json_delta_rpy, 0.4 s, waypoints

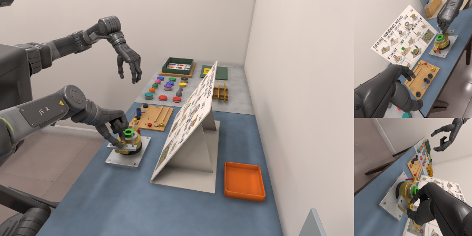R 462 -74 82, 48 -9 -87, 20 98 1, 7, tips 14 31 124, 16 61 124, 7 46 62, -11 43 56, -22 41 51. L 434 274 162, 0 0 -100, -81 58 0, 61, tips 15 -9 124, 24 -85 126, 6 -85 125, -10 -40 66, -21 -40 59. Base. Camera 619 -703 533, 2 87 -50, 100 -1 3

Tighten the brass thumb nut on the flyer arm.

{"right": {"position": {"x": 1.6, "y": 0.9, "z": 0.2}, "rotation": {"roll": 0.3, "pitch": -0.2, "yaw": -26.6}, "grip": 0.00, "thumb": {"thumb_x": 3.0, "thumb_y": 13.0, "thumb_z": -4.0}, "index": {"index_x": 2.0, "index_y": -11.0, "index_z": -3.0}, "middle": {"middle_x": 0.0, "middle_y": 0.0, "middle_z": -0.1}, "ring": {"ring_x": 0.4, "ring_y": -0.1, "ring_z": -0.4}, "little": {"little_x": 0.5, "little_y": 0.0, "little_z": 0.1}}, "left": {"position": {"x": 0.1, "y": -0.2, "z": 0.0}, "thumb": {"thumb_x": -0.1, "thumb_y": -0.3, "thumb_z": 0.0}, "index": {"index_x": 0.0, "index_y": -0.3, "index_z": -0.1}, "middle": {"middle_x": 0.0, "middle_y": -0.1, "middle_z": 0.0}, "ring": {"ring_x": 0.0, "ring_y": -0.2, "ring_z": -0.6}, "little": {"little_x": -0.7, "little_y": 0.0, "little_z": -0.6}}}
